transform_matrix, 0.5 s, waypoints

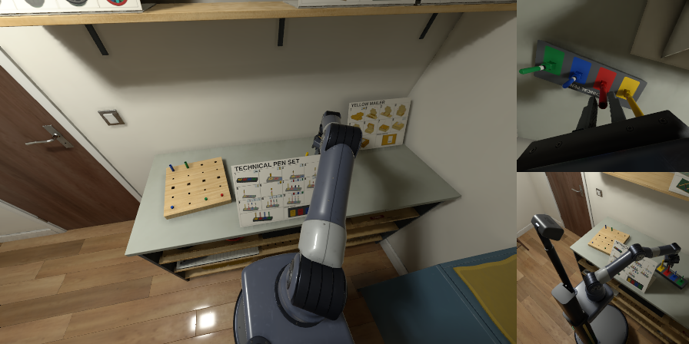R 641 -296 940, 0 -1 -100, -52 85 -1, 23. Base. Head -9 49. Camera 19 140 1598, 64 -11 -76, -16 -99 0
matrix: -0.852 -0.524 0.003 0.641 -0.524 0.852 -0.008 -0.296 0.002 -0.008 -1.000 0.940; gripper: 0.023
base: 0.000 0.000 0.000
head: -0.164 0.861

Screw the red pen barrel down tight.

matrix: 0.010 -1.000 0.000 0.641 -1.000 -0.010 -0.006 -0.296 0.006 0.000 -1.000 0.940
